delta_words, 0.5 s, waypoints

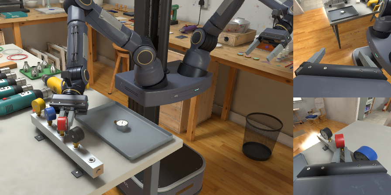R -226 474 738, 0 37 -93, -100 0 0, 12. L 456 330 1106, -67 66 -34, -37 11 92, 110. Camera 545, 2 44 90, 100 -5 0

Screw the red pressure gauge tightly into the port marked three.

R right 3 cw 5 close 3 L right 0 tipaway 0
